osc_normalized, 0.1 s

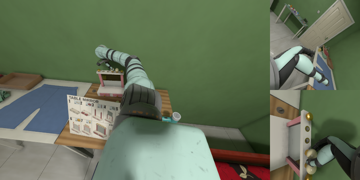R 340 -751 267, -49 -8 -87, 61 -74 -28, 36, tips 13 15 105, 18 63 105, 3 63 106. L 407 108 363, 48 -88 1, -84 -46 29, 81, tips 13 10 103, 18 -89 104, 3 -89 105. Base. Head -80 45. Camera 30 -83 721, 9 -70 -71, -98 -17 5

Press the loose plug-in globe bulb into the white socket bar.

[0.004, -0.006, 0.019, 0.000, 0.000, 0.000, 0.11, 0.000, 0.000, 0.000, 0.000, 0.000, 0.000, 0.000, 0.000, 0.000, 0.000, 0.000, 0.000, 0.000, 0.000, 0.000, -1.00, 0.000, 0.000, 0.000, 0.000, 0.000, 0.000, 0.000, 0.000, 0.000, 0.000, 0.000, 0.000, 0.000, 0.000]
